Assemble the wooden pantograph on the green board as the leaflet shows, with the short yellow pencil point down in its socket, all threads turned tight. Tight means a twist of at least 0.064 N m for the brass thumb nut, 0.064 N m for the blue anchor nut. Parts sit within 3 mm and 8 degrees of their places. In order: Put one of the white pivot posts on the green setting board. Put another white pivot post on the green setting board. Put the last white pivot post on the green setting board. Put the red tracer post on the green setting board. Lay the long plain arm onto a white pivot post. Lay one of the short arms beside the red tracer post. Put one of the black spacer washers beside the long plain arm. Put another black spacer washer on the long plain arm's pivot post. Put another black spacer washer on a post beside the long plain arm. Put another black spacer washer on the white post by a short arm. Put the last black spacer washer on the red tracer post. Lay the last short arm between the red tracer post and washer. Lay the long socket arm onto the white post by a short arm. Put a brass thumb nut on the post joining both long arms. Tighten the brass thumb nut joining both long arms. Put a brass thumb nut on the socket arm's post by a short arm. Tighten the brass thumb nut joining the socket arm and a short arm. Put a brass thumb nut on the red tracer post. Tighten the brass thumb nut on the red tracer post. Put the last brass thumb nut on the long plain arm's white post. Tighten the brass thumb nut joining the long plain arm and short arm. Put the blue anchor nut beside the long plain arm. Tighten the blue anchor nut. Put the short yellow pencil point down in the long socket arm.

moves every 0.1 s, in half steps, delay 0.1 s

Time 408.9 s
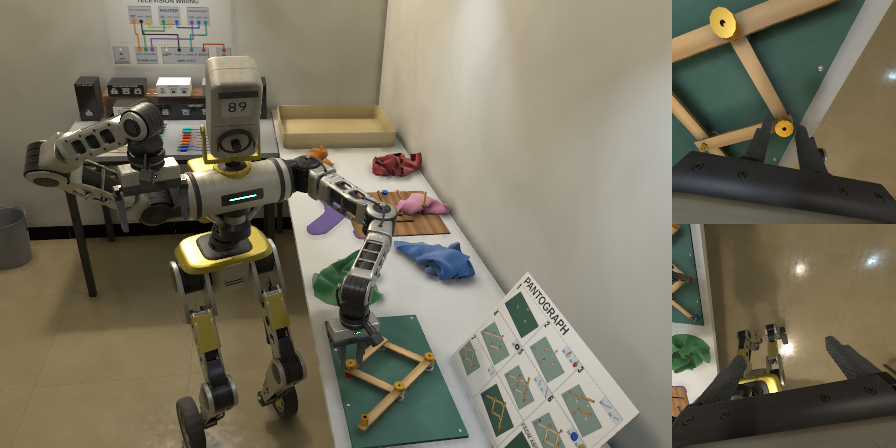C531 R413649493500600500413500451110e353628514 L519739489500600500415500447034e536680559

L500494500500382500500
L500498500500380500500
L500500500500380500500
L500500500500382500480
L500500500500382500500
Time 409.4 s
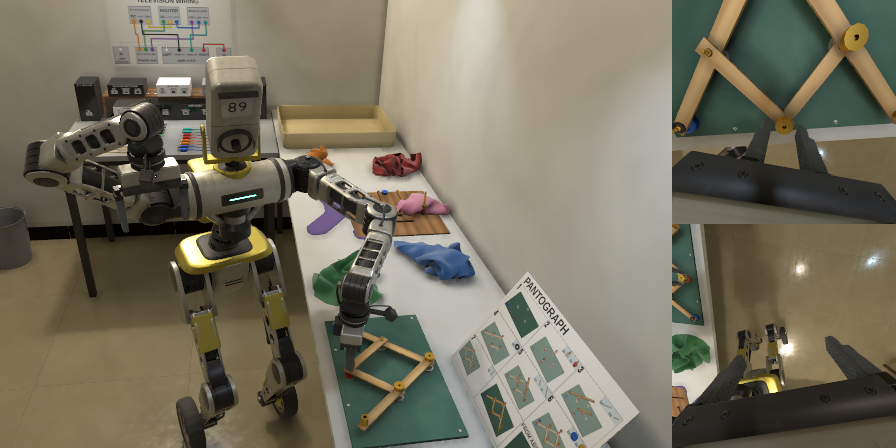C531 R413649493500600500413500451110e353628514 L519738489500600500497500400034e536680559

L500500500500380500500
L500500500500380500500
L500500500500382500500
L500500500500382500500
L500500500500380500500
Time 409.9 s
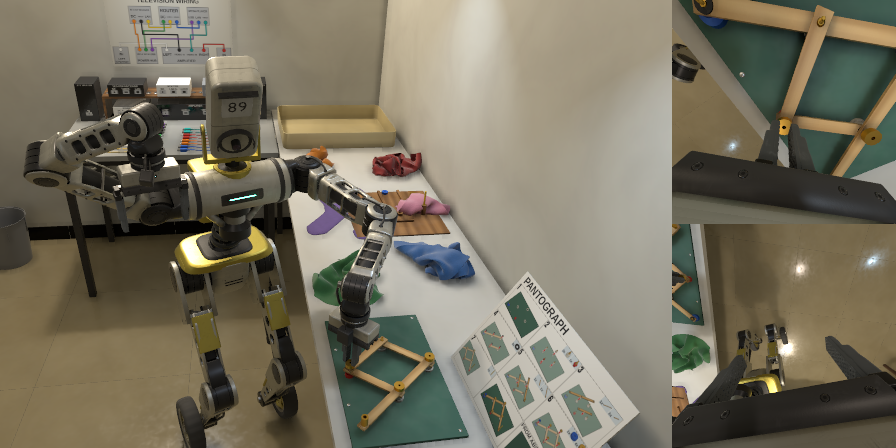C531 R413649493500600500413500451110e353628514 L519738489500600500587500451014e536681559

L500500500500380500500
L500500500501382498500
L500500500501382498500
L500500500500382500500
L500500500500380500500
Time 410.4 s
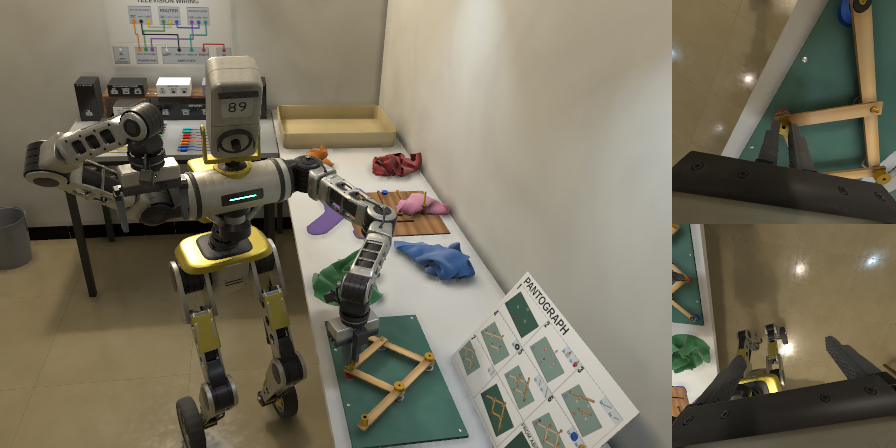C531 R413649493500600500413500451110e353628514 L519738489500600500577500564014e536682559

L500502500500380500500
L500502500500382500500
L500500500500382500500
L500498500500380500500
L500500500500380500500
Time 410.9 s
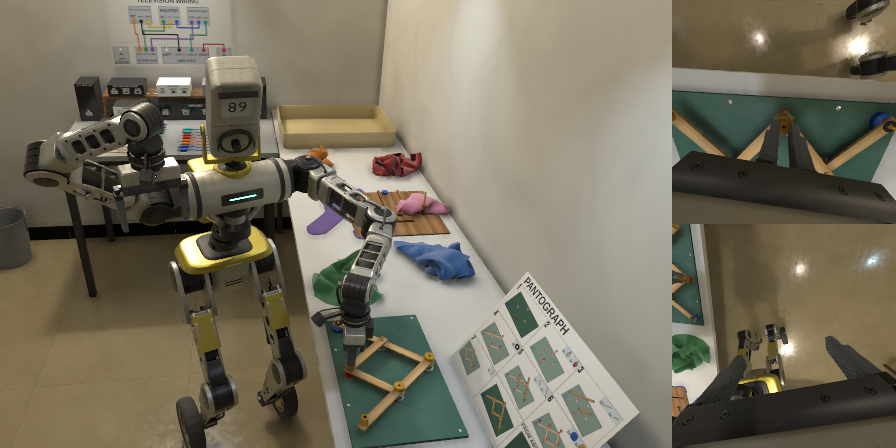C531 R413649493500600500413500451110e353628514 L519738489500600500478500598014e536684560

L500502500500382500500
L500504500500390500500
L500506500500430500500
L500510500500474500500
L500512500
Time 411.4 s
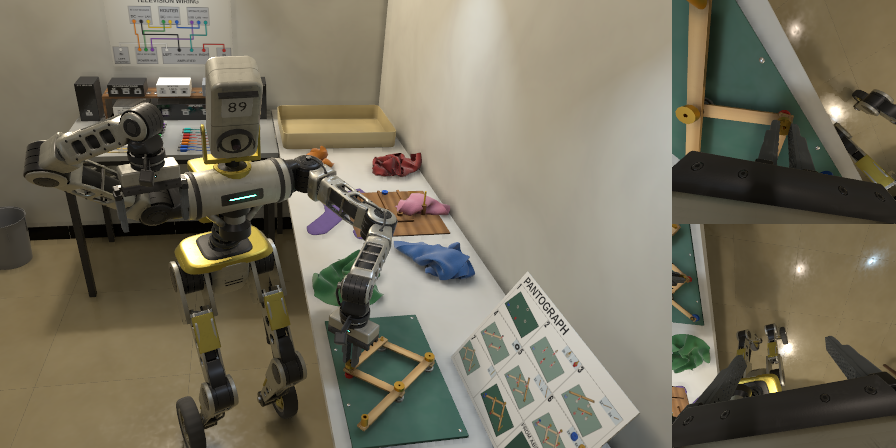C531 R413649493500600500413500451110e353628514 L519739489500600500418500557014e536685560

L500518500
L500520500
hold
L500520500502500501500
hold
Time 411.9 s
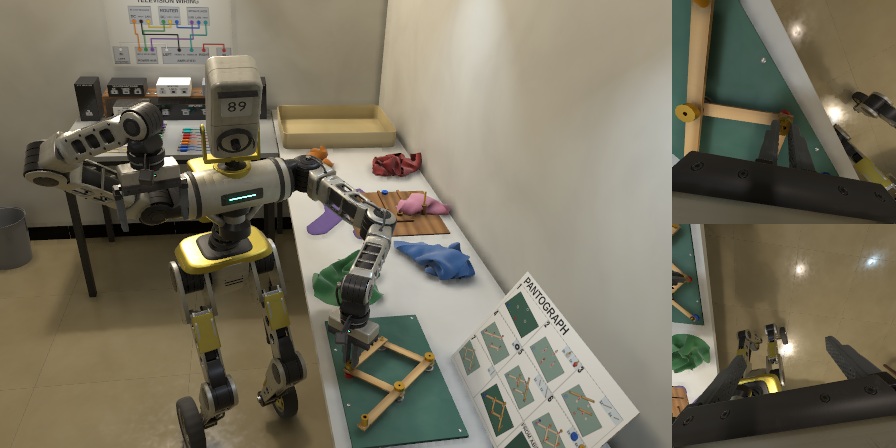C531 R413649493500600500413500451110e353628514 L519739489500600500417500556014e536685559

hold
L500524500500550500500
L500526500500598500500
L500530500502620501500
L500534500502622501500
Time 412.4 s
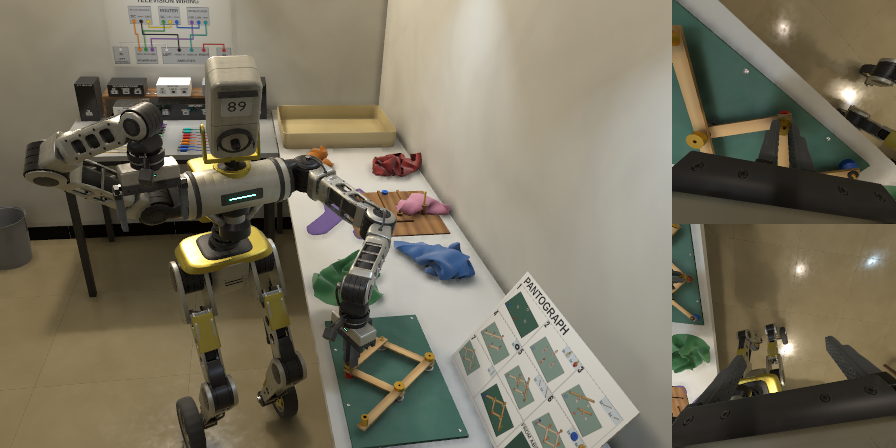C531 R413649493500600500413500451110e353628514 L519739489500600499449501586014e536685559

L501536503500622500500
L501540503500622500500
L500540500502622501500
L500540500502622501500
L499540502502622501500
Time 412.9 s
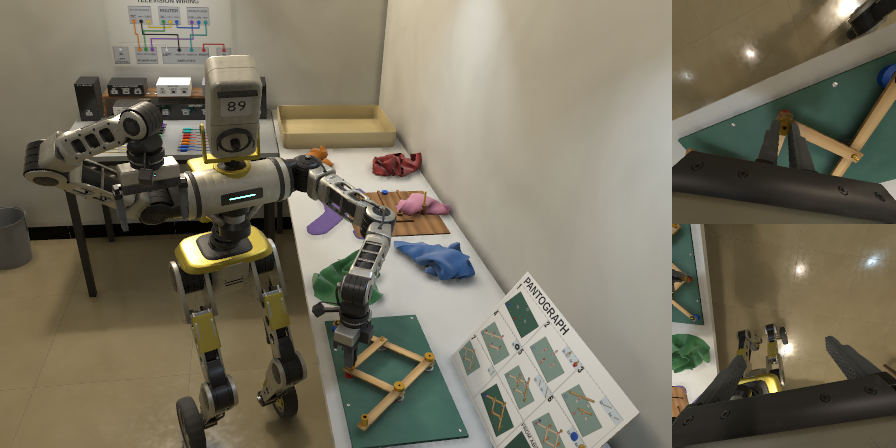C531 R413649493500600500413500451110e353628514 L519739489500600499554500584014e536683559

L499540502502622501500
L501540503502622501500
L501540503502622501500
L501540503502622501500
L501540503502622501500
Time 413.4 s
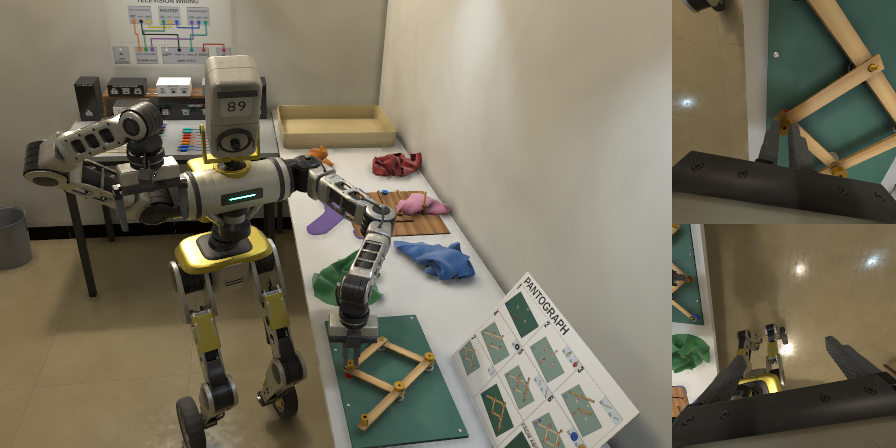C531 R413649493500600500413500451110e353628514 L519739489500600499600499491014e536682559

L501540503502622501500
L501540503502622501500
L501540503502622501500
L501540503503622499500
L502540501503622499500
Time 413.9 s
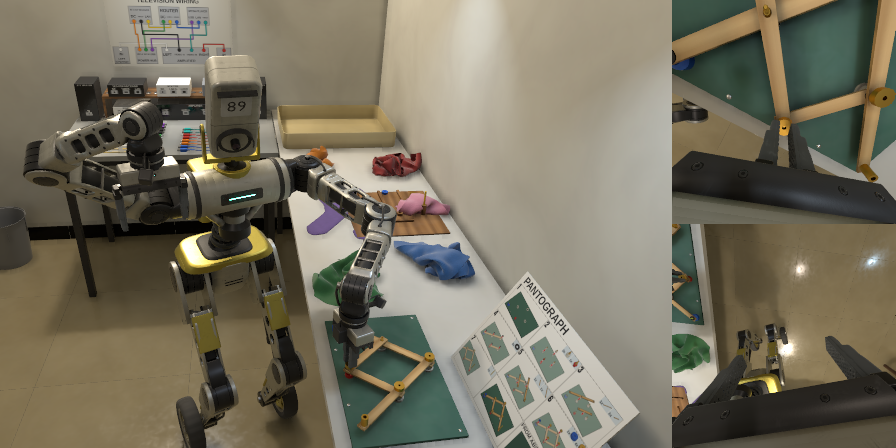C531 R413649493500600500413500451110e353628514 L519739489500600499538499407014e536681559

L502540501502622501500
L502540501502622501500
L502540501502624501500
L502540501502624501500
L502540501502622501500
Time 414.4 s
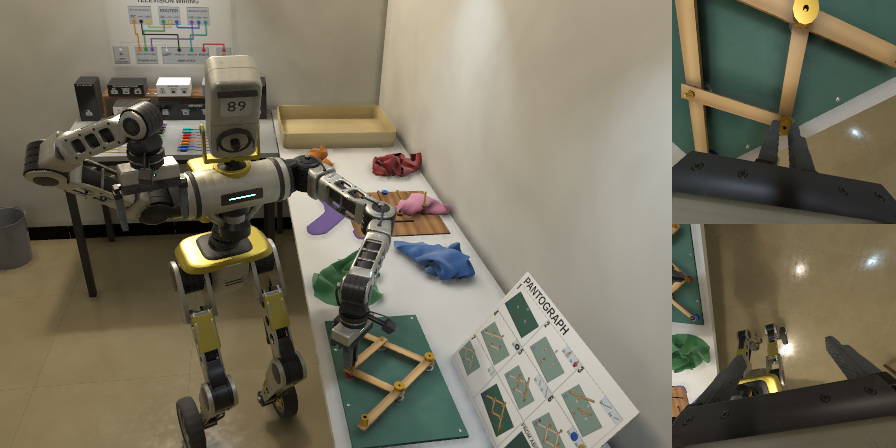C531 R413649493500600500413500451110e353628514 L519739489500600500427500432014e536680559

L502540501500622500500
L500540500500616500500
L499540502502574501500
L501540503502530501500
hold
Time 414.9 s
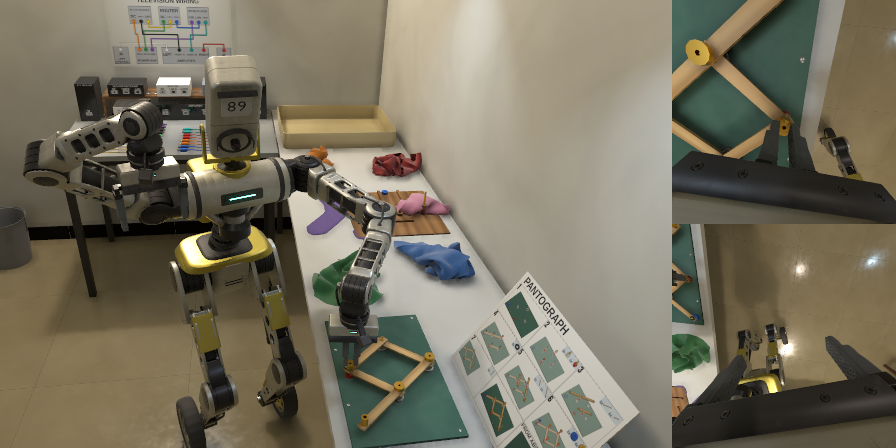C531 R413649493500600500413500451110e353628514 L519739489500600499400500500014e536680559

hold
L500496500
L501452503
L504408506
L506394517500496500520
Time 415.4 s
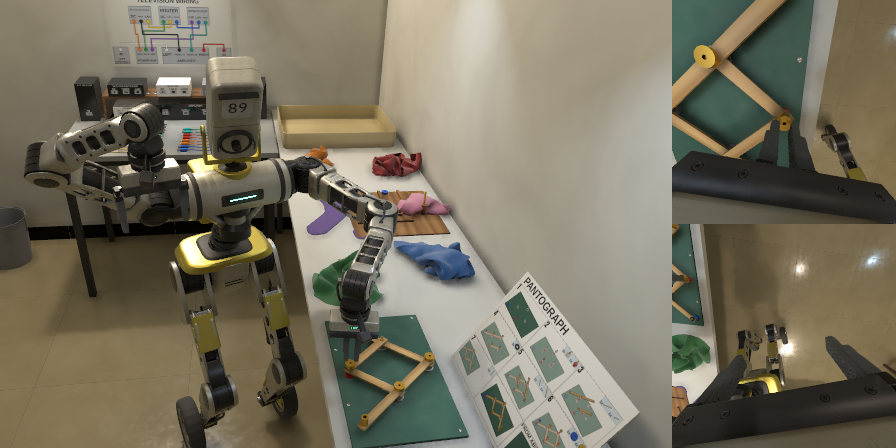C531 R413649492500600500413500451110e353628514 L519732489500600500400500501014e537678559

L511426528500472500500
L519462539500444500500
L525484552502430501500
L529494558501426503500
L529500563499426502500
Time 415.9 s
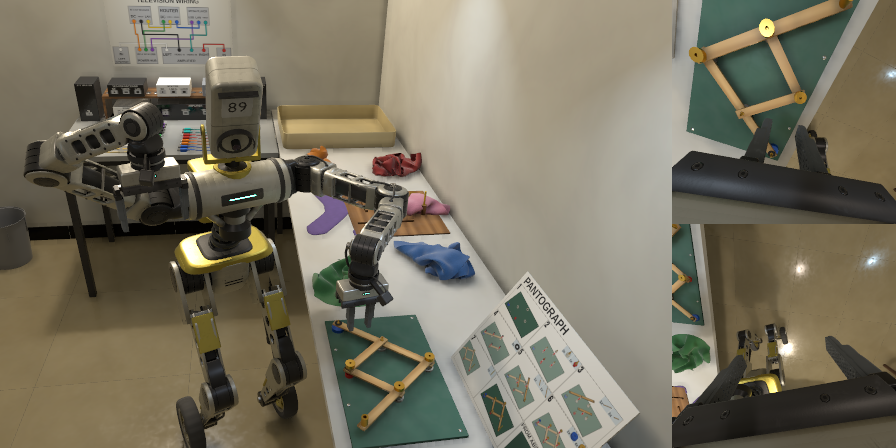C531 R413649493500600500413500451110e353628514 L524718500500600500408500461034e544670567

L529502565500426500500
L529502565502426501500
L529502563502424501500
L529500563502424501500e528498562
L529500563502424501500e525494568
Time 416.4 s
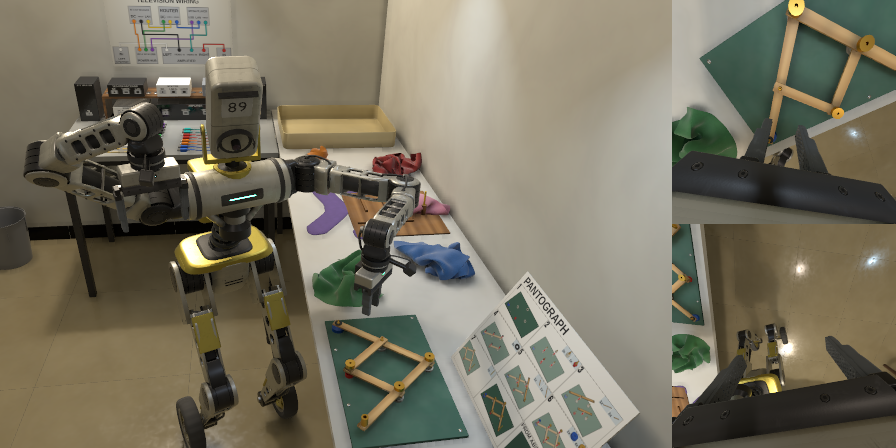C531 R413649493500600500413500451110e353628514 L532718517500600500454499411034e554671583

L529500563500426500500
L529502565499426502500
L529500563501426503500
L529500563502424501500
L529500563502424501500
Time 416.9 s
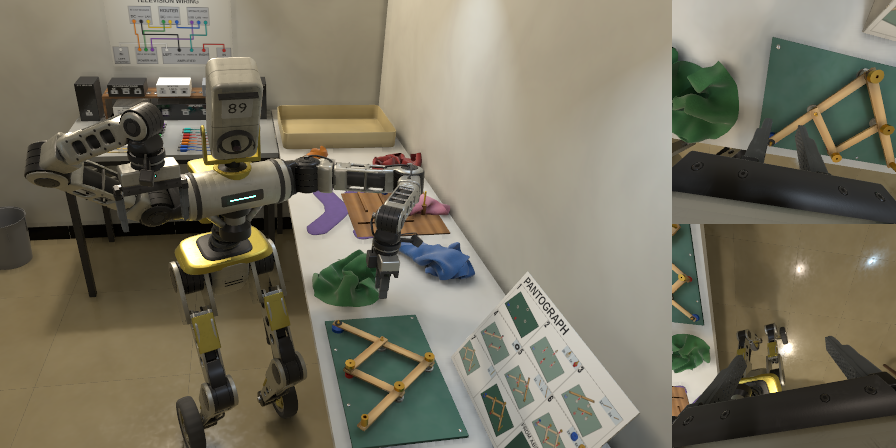C531 R413649493500600500413500451110e353628514 L540718535499600499528499404034e560671605

L529500563500426500500
L529502563500426500500
L529502563502426501500
L531500565502426501500
L531500565500426500500
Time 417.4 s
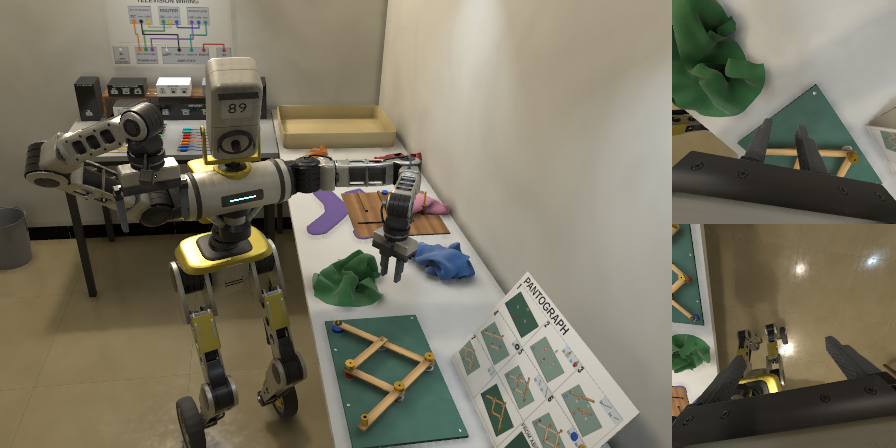C531 R413649493500600500413500451110e353628514 L547718551499600499579500438034e560672620

L529500563500424500500
L529500563502424501500
L529502563502426501500
L528502560501430498500
L522500549501444498500
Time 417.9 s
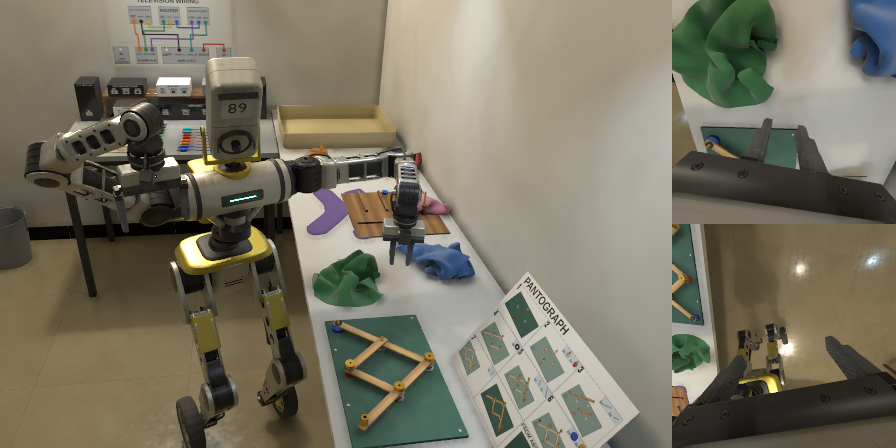C531 R413649493500600500413500451110e353628514 L555718568500600499600500503034e556674638

L515500534502460501500
L509500516502480501500
L502500505500494500500
L500500500
hold
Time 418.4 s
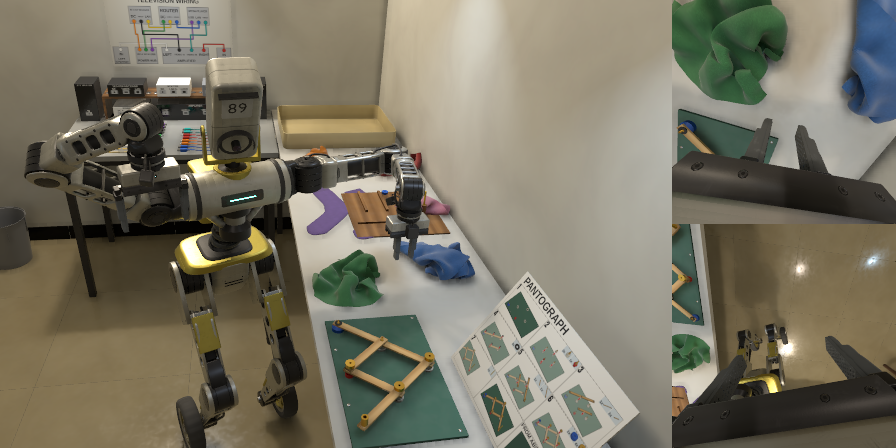C531 R413649493500600500413500451110e353628514 L557718574500600499596500528034e553674646

B500500499
B500500491
B500500475
B500500458
R498500499 L499500497 B500500444
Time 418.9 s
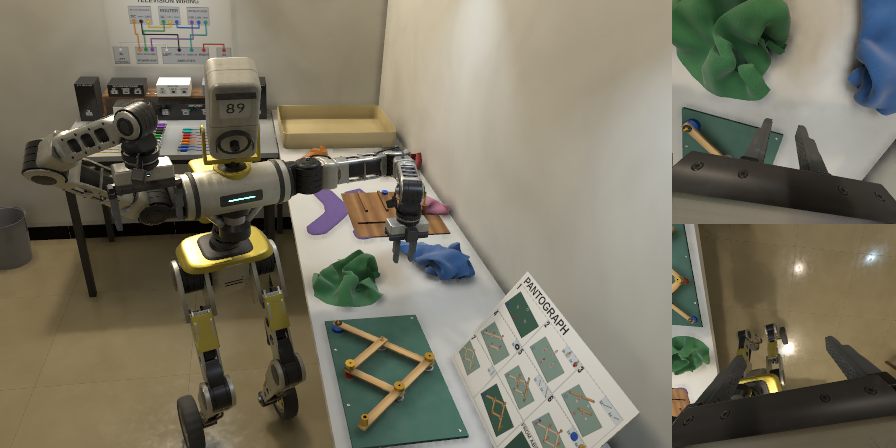C531 R408649494500600500410500455110e351628516 L556718568500600499597500523034e555674642

R497500501 L499500497 B500500435
R497500501 B500500433
B500500436
B500500445
B500500458
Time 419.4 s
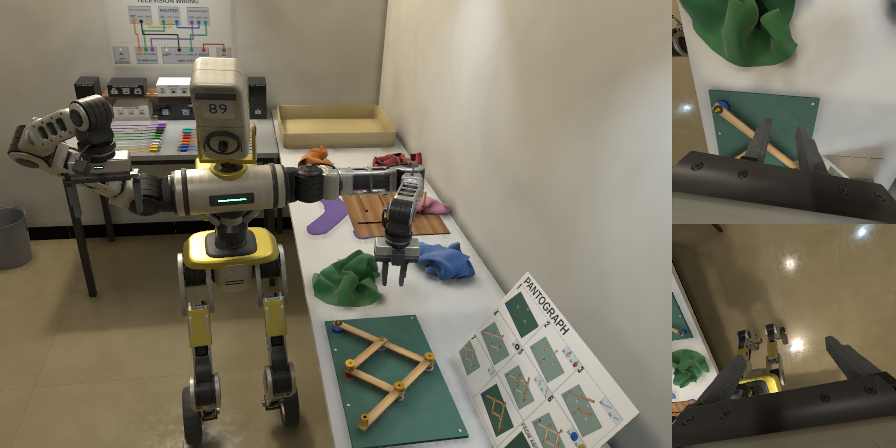C531 R382649503500600500402500479110e332628541 L545718537500600499600500498034e562674607

B500500475
R503500499 L501500503 B498500491
B489500500
L501500503 B476500501
B462500500
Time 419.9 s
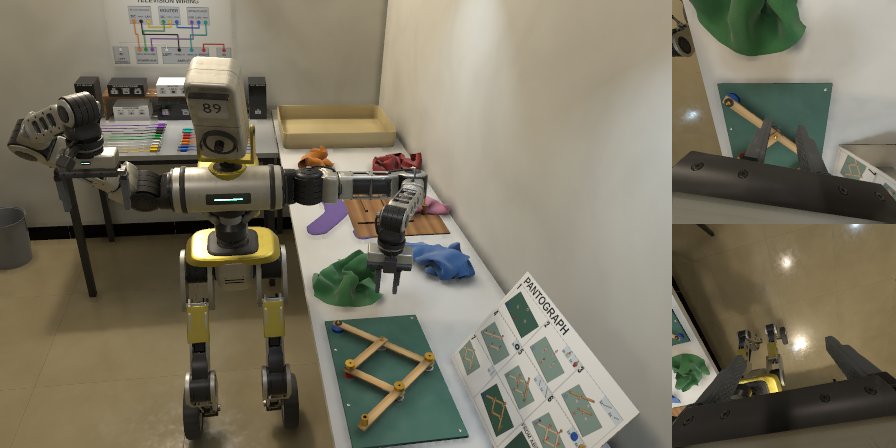C531 R378649509500600500401500484110e329628550 L542718537500600499600500493034e561674606

B451500500
B443500500
B438500499
B438500499
R500500500 B441500500
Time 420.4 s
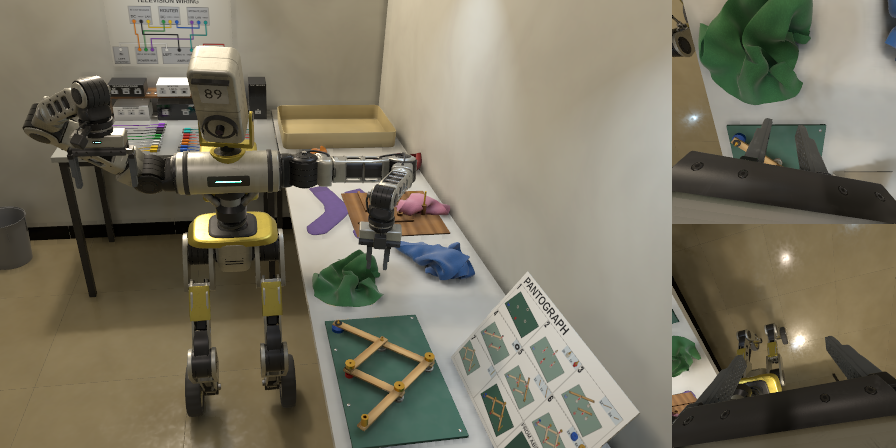C531 R373649536500600500401500484110e325628573 L537718564500600499600500493034e558674629

B448500500
B457500500
B470500500
B484500500
B496500503
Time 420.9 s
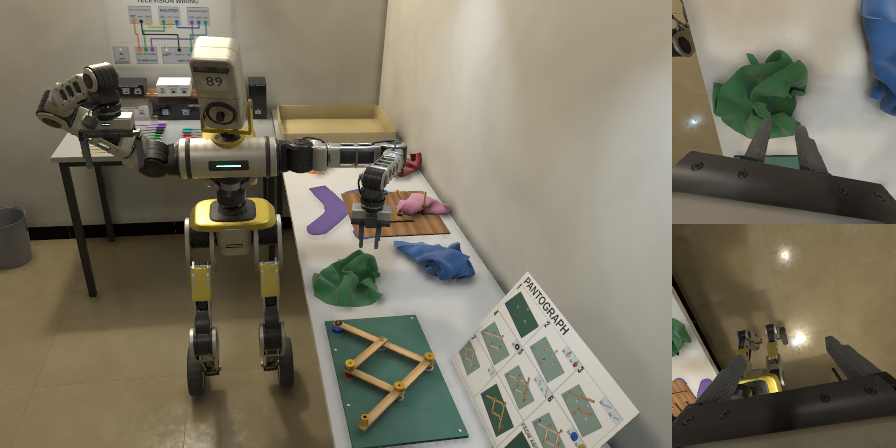C531 R370649559500600500401500484110e321628598 L533718587500600499600500493034e553674655

B501500512
B501500525
R502500501 L501500503 B500500538
B499500549
R503500499 L502500501 B499500559
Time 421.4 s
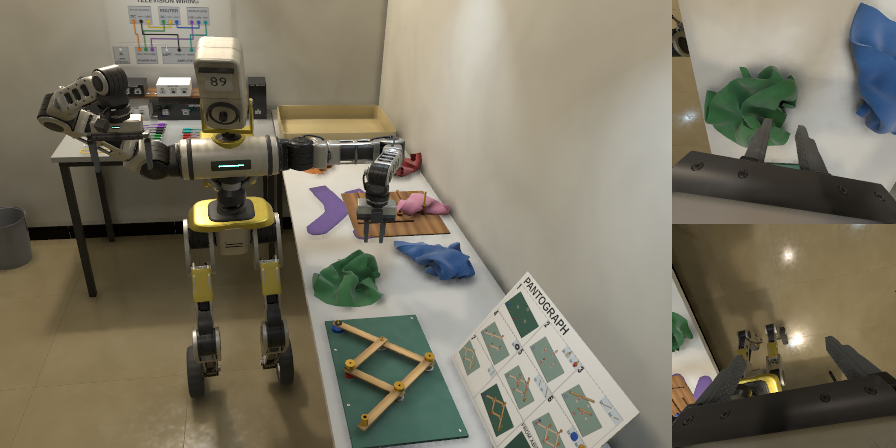C531 R380649554500600500404500473110e327628588 L539718599500600499600500504034e552674670

B500500567
L501500503500498500500 B500500573
B500500576
B500500577
B500500575
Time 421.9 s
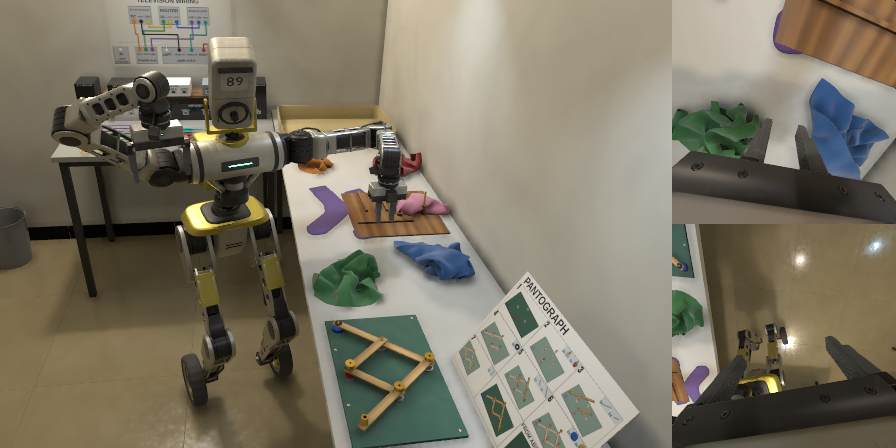C531 R405649546500600500413500451110e342628570 L549718629501600499596500528034e545674697

B500500571
B500500565
B500500557
L501500498 B500500546
B500500534
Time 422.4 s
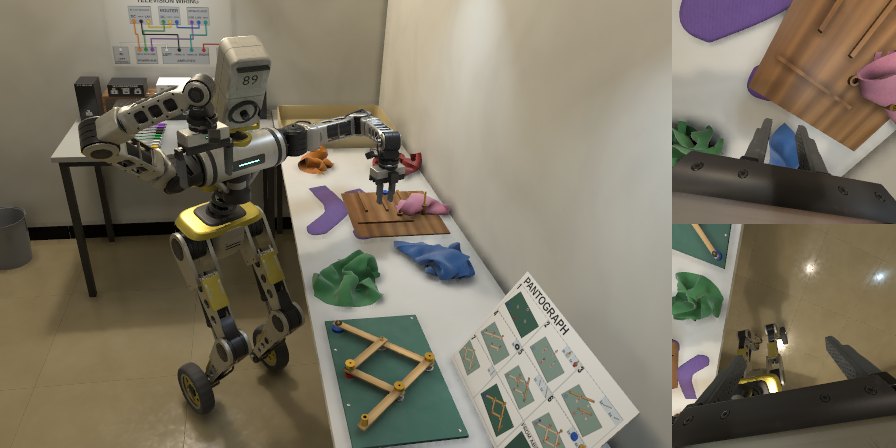C531 R430649545500600500427500431110e365628552 L550718660501600499586500551034e530674726

R498500499 B500500522
L499500497
R498500499 L499500497500502500500
R498500499
hold
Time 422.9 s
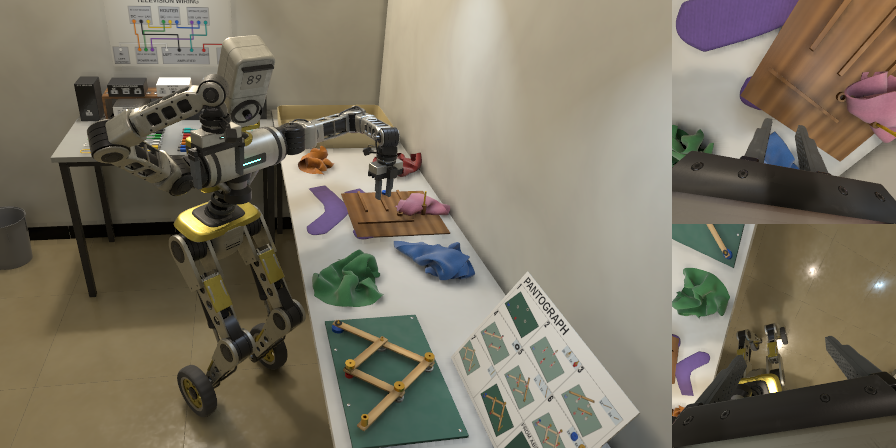C531 R436649546500600500431500428110e372628548 L550718666501600499584500554034e524674733

hold
L499500513500484500500
L497500529500466500500
L497500546500446500500
L496500556500434500500
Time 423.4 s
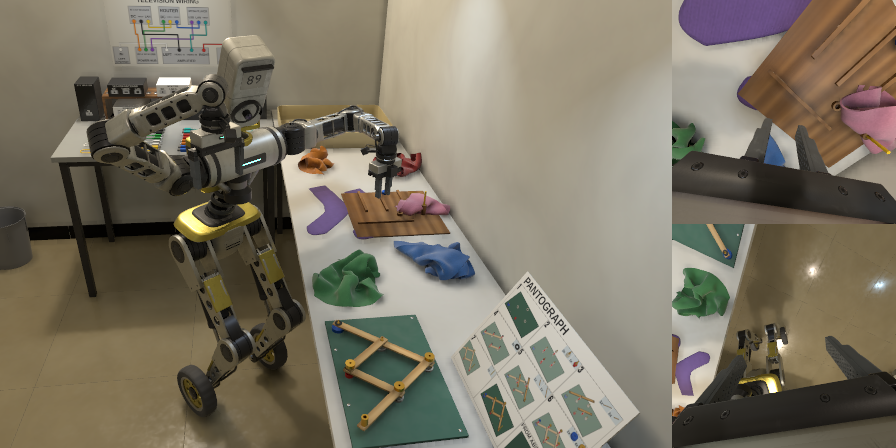C531 R436649546500600500431500428110e372628548 L549718670501600499574500567034e522674735

L496500561500428500500
L496500561499426502500
L496500561499426502500
L496500561502426501500e456506530
L496500561502426501500e458506527
